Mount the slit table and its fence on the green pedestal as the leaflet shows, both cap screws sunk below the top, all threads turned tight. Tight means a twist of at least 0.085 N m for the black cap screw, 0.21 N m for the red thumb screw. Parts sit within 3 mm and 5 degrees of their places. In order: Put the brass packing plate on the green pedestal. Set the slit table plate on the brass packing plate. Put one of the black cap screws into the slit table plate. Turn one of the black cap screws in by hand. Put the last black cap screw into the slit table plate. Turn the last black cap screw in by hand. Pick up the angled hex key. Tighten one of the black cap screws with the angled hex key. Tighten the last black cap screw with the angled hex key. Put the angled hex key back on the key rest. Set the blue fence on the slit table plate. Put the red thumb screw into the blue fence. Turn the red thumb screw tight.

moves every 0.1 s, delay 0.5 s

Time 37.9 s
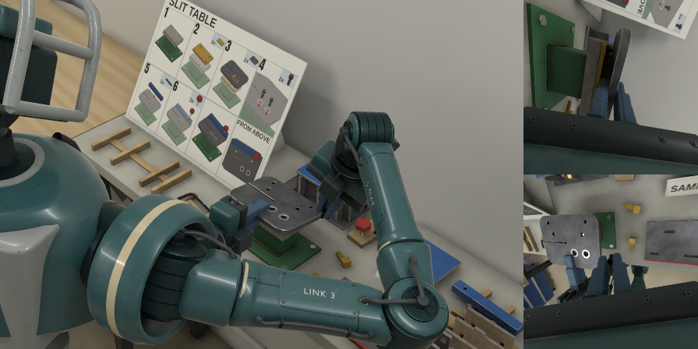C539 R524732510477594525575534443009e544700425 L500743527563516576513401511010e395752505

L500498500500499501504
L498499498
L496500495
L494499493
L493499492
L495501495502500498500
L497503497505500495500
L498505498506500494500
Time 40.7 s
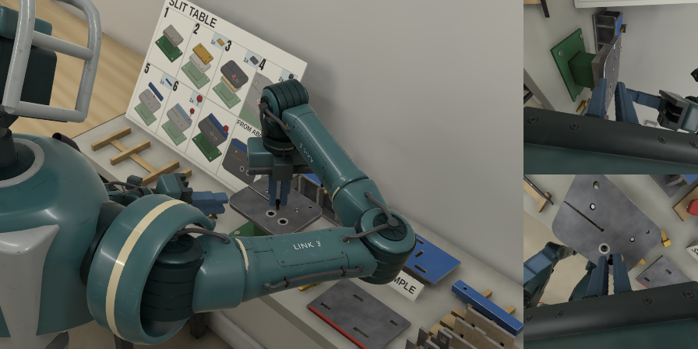C539 R503739526499600501599501517009e536695460 L479741531586536535539408500014e362732543

L478507524476483536500
L483504516481488527500e531476507
L489501510487493518500e519476507
L494500505494496509500e510485504
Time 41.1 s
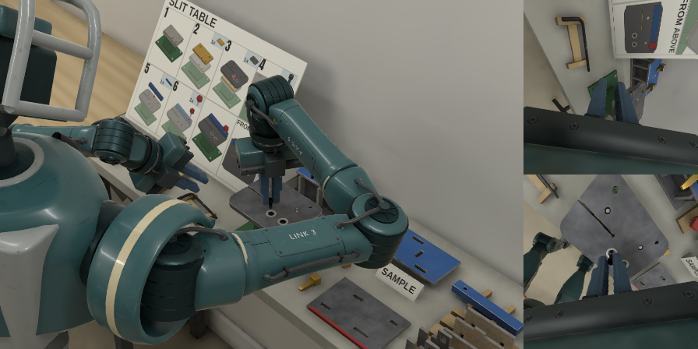C539 R502739526501600500597499523009e536695461 L467746550547582533577443530014e373718553

L499500501
hold
hold
hold
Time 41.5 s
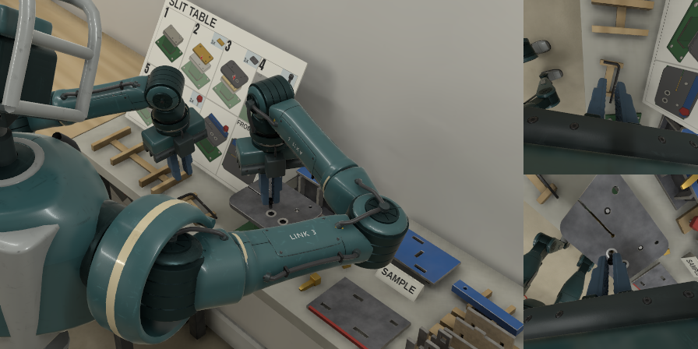C539 R502739526500600500597500523009e536696461 L459749560500599510582495557014e386708556

hold
L499502501
hold
hold
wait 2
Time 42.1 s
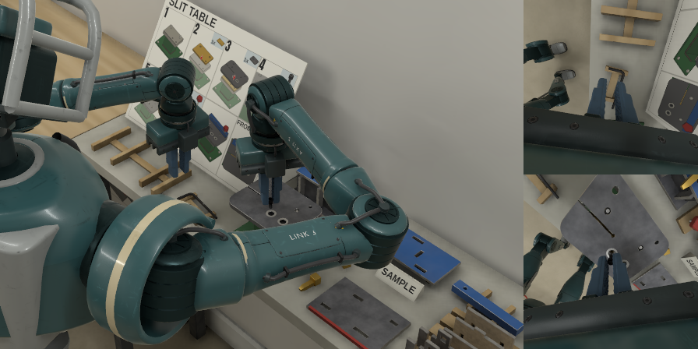C539 R502739526500600500597500523009e536695461 L458749560495600507581500559014e387707556

R501502500
R501505499
R501507499
R500506500
R500506500
